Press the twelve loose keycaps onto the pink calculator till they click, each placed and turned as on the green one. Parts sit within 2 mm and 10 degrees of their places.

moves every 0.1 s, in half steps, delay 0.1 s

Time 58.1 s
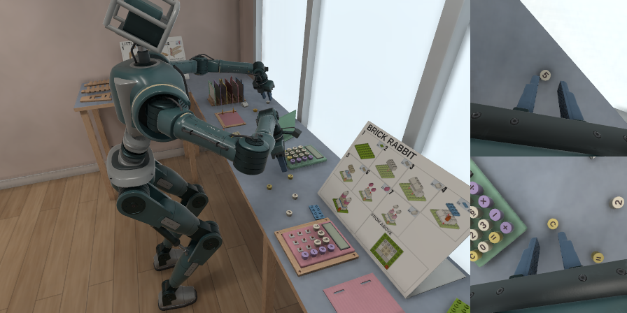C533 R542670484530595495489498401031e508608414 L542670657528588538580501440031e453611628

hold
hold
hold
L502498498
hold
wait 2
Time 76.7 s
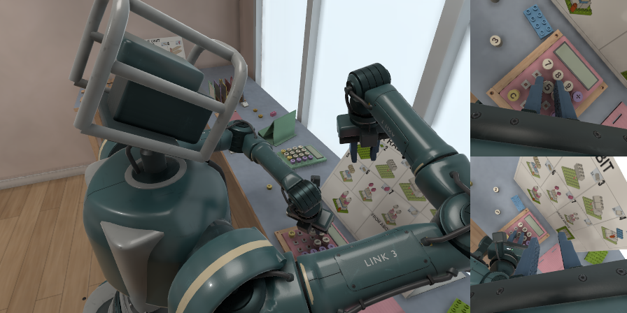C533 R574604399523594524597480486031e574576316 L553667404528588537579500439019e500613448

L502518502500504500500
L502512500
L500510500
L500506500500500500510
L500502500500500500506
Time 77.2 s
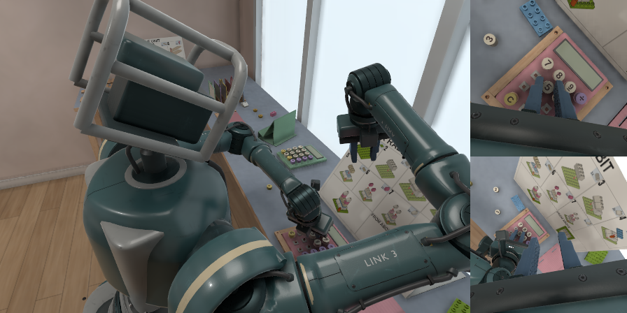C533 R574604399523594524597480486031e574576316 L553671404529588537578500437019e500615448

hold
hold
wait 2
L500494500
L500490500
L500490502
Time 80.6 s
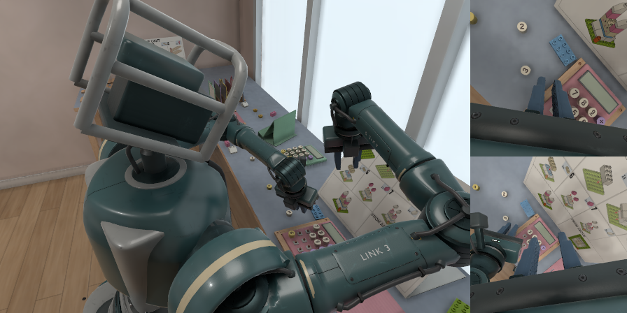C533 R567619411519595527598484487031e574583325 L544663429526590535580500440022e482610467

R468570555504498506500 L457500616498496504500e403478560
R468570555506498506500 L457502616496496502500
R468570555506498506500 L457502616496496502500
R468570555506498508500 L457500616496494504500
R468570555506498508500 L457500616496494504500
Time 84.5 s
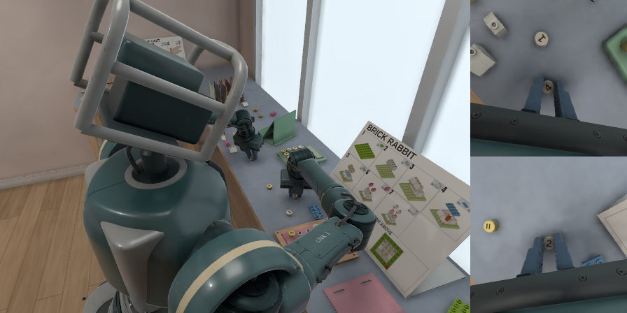C533 R547676453504593537599500490018e556615358 L513675515518594529585500447019e433606480

R499450476498516502500 L509438478504532508500
R500444454496530502500 L516430455507554512500
R499452426496540502500 L525428431511574516500e500472502
R496470404496546502500 L528436413515588517500e506476502
R495486392496550500500 L532446405517592517500e516478503
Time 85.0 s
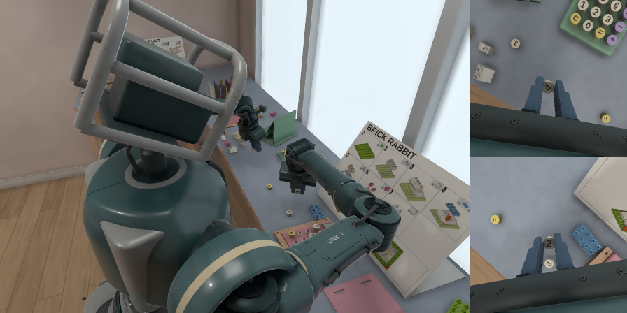C533 R547663437513594533592501461018e565608348 L519657500522594526543515411019e432600481

R495496390498552500500 L534454404517592517500
R495502390500552500500 L536454402517592515500
R495504392500550498500 L534456400517588513500
R494510402500544498500 L530460411517576511500
R494516418500536498500 L525466425514562509500
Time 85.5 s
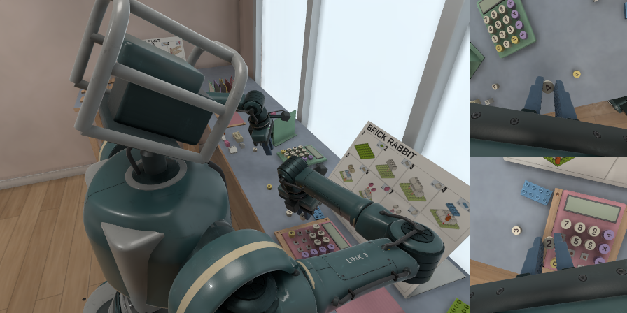C533 R546663406529593523562500422018e573608332 L529644472527594520456531416019e441596481

R498522450500522500500 L518476447508540506500
R499524478500510500500e500508492 L511488469504522502500
R500516492 L505494488
L502498496500502500500
R500502500500500500500
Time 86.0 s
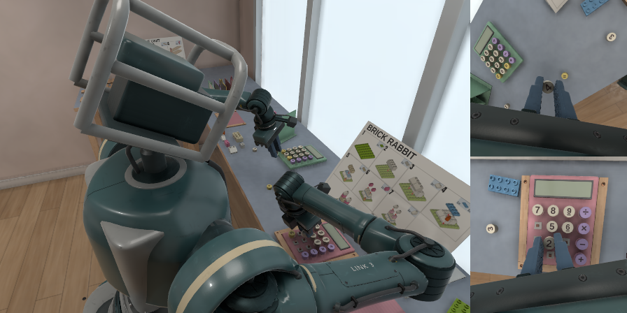C533 R546667401531593521556500417018e574610329 L532641466529594519443533425019e445594480

hold
hold
R500510500
R500518498500498500500
R498518498
R500514500
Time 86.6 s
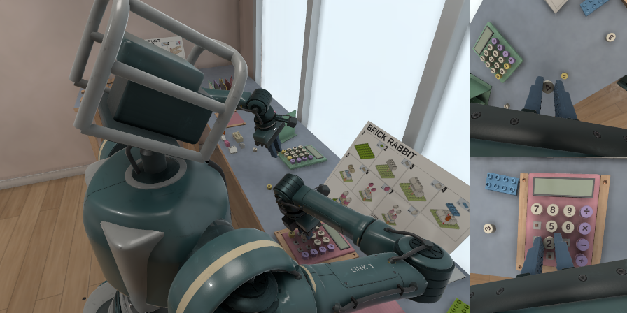C533 R546670401531593521557500418018e573612328 L532641466529594519443533424019e446594480

R500508500
R500504500500500500510
R500504500500500500506
hold
hold
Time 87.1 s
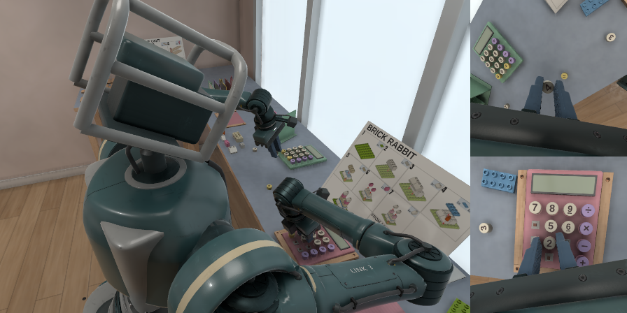C533 R546671401531593521557500418024e573612328 L532641466528594519443533424019e446594480

hold
hold
R500494500
R500488500
R502490500
R504494502
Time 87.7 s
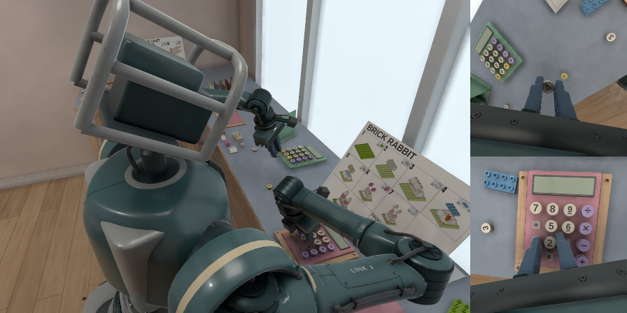C533 R546670401531593521557500418024e573612328 L532641466529594519443533424019e446594480

hold
R502498500
R500500500500500500476
R500500500
hold
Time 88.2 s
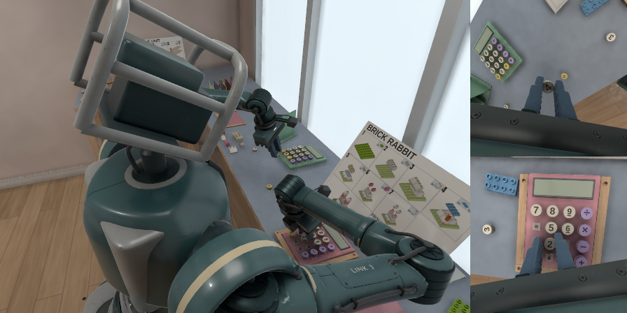C533 R546669401531593521557500418011e574611328 L532641466529594519443533424019e446594480

hold
hold
hold
R500502500
R500508500
R500514500
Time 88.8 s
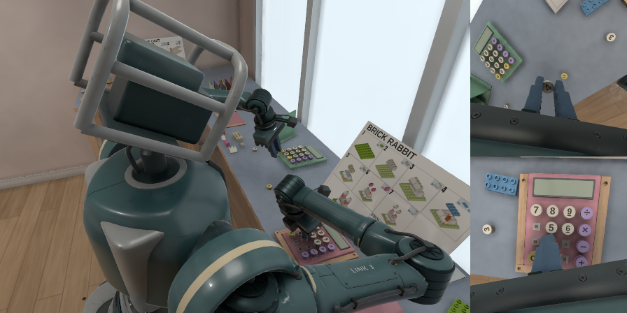C533 R546669401531593521557500418000e573612328 L532641466529594519443533424019e446594480

R500514498
R500518498
R500524496
R500526496
hold
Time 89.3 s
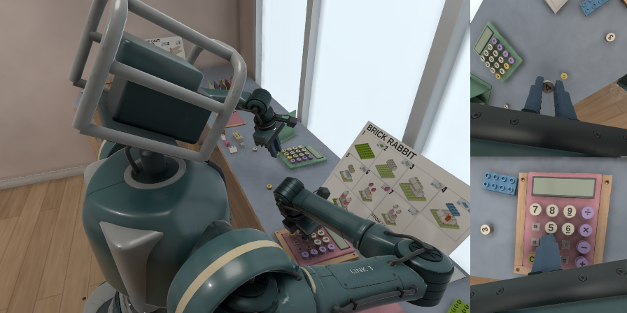C533 R546670401532592522557501418000e573612328 L531641466529594519443533425019e446594480

hold
R500500498 L507506486496500500500
R502476498496498502500 L513512467494500500500
R512452489494488500500 L521518439490502500500
R521444475492474496531 L526526417486502501500
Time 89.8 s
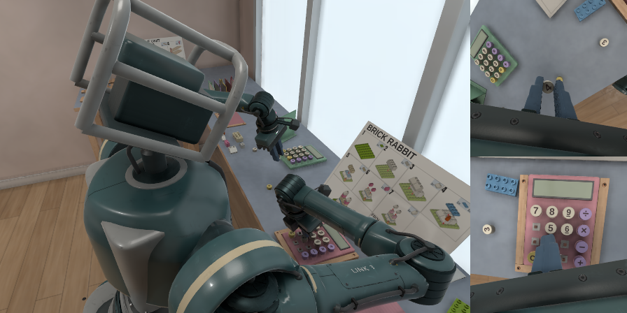C533 R548664399530593521562498422000e574609327 L535644456529595513443528423019e450595480

R536446458488460495500 L532532403482502501500
R548448448484450495500e515448425 L533534396480502501500e563512485
R551448442482444493500e510448415 L533532394478502501500
R553452440482442493500e502456412 L531532395476504501500
R553456442484444493500e496462412 L531534397478504501500
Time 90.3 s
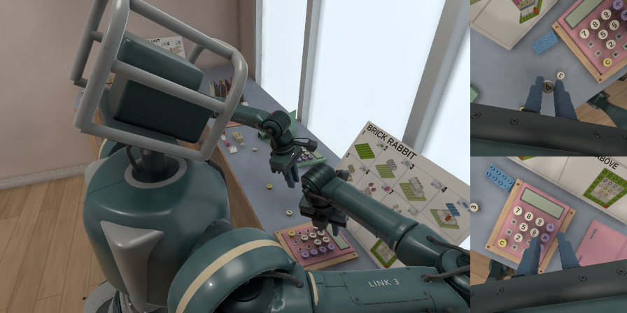C533 R562650384526594521591483462031e578596306 L545654428528596494440512421019e467599476

R550456444486446493500e490470418 L532538401480502501500
R542462452488456493500e489482436 L530544411480502501500
R534472462490468494500 L523550427484502501500
R525482475494480496500 L514544455490500500500
R515488485496490498500 L505532482494500500500
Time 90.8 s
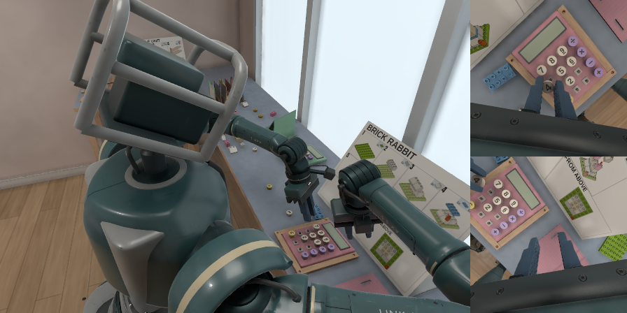C533 R572642374524595521597477494031e576591289 L552665409527594480439501420019e480609468

R506494494498496500500 L500518498
L500506502
hold
L500500500
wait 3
R498502500
hold
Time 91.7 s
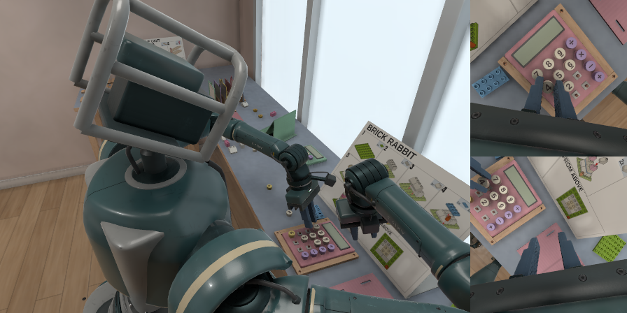C533 R572641373524595521597477495031e575591288 L552667409527594479439500421019e480610468

hold
hold
L498512500
L498522500
L498522500
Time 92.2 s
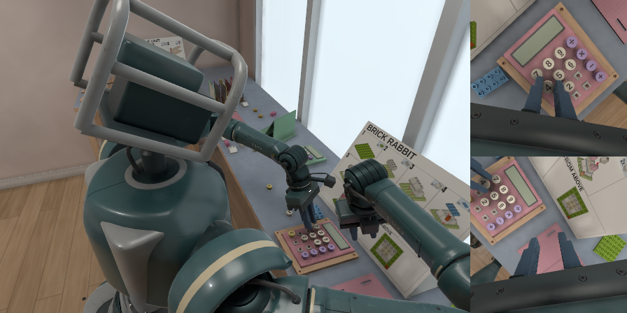C533 R572641373524595521597477495031e575591288 L551670409527594480439500421019e479611468

L500516500
L500508500
L500504500500500500510
L500504500500500500506
hold
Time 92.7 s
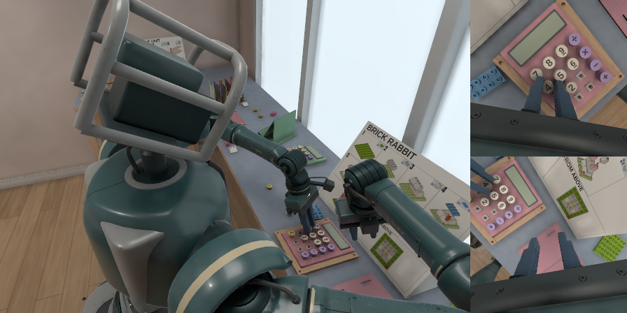C533 R572641373524595521597477495031e575591288 L551672409527594479439500421025e479612468

hold
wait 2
L500494500
L500490500
L502490498
L502494496
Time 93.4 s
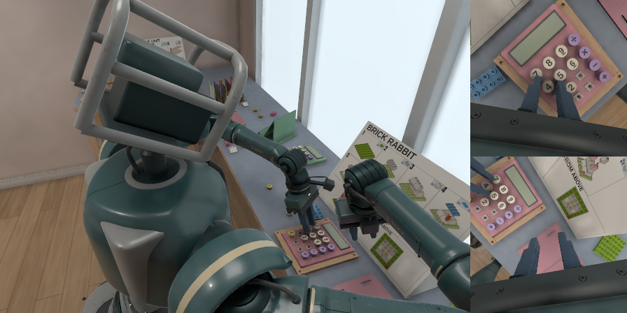C533 R572641373524595521597477495031e575591288 L551670409527594479439500421025e479612468

L502496498
hold
hold
L500500500500500500476
hold
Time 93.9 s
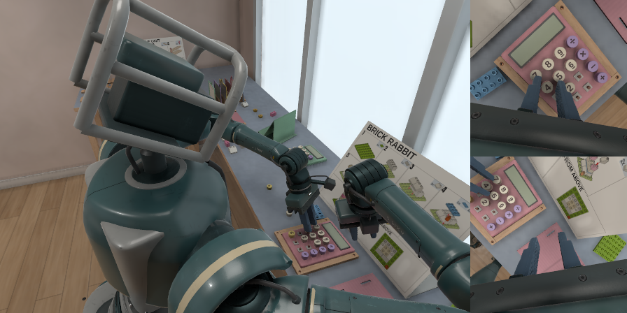C533 R572641373524595521597477495031e575591288 L552670408527594479439500421018e480612468

hold
hold
hold
hold
L500502500
L500508500
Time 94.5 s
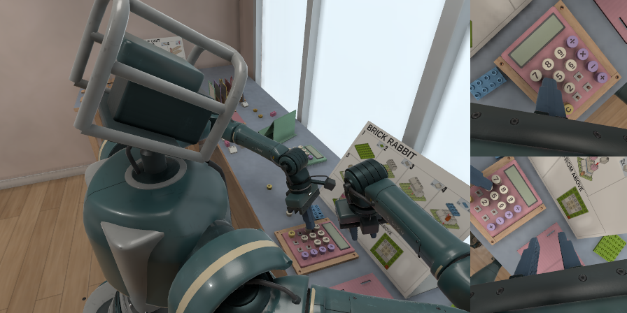C533 R572641373524595521597477495031e575591288 L552670408527594479439500421000e480612468

L500514500
L500516500
L498522502
L496526502
L496530502
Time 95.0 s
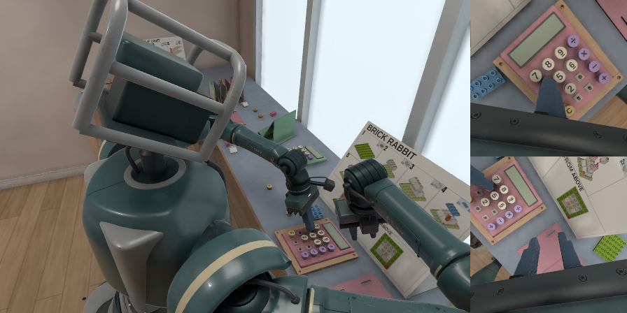C533 R572641373524595521597477495031e575591288 L551671408528594479439501421000e479613468

L496530502
hold
hold
R498504510 L496498504500498504500
R491508522500498502500 L495470514502494506500
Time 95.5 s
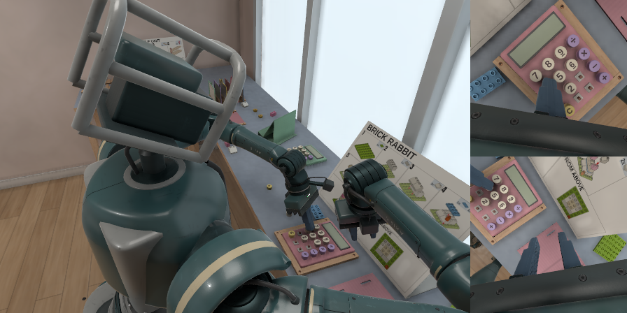C533 R572642375524595521597477495031e576591289 L551670409527594480440500420000e479612468

R478514539502498504500 L488456547502482506500
R468518551504498506500 L478466585502470508531
R463524564504498508500 L471486609502460510500
R457528570506500508500 L467496618502454510500e433480533
R455530572506500508500 L467500618502450508500e437482527
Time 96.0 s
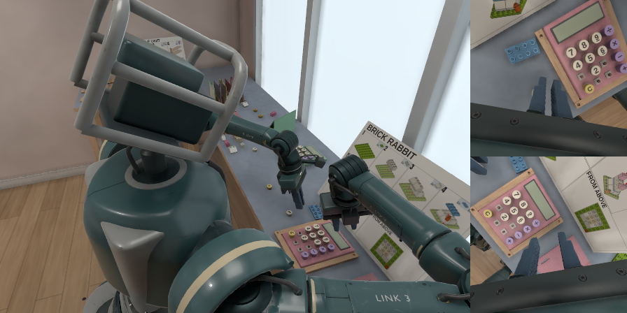C533 R563647389518595524598483496031e578594304 L544664432525596489466498406019e466606475

R455530572506498510500 L467500620504448508500e437488523
R457528574506496510500 L467502622504446508500e441488519
R455528574506498510500 L467500620504444506500
R455530572508498510500e489518567 L467500620506444504500
R457528572508498508500 L467500620506444502500
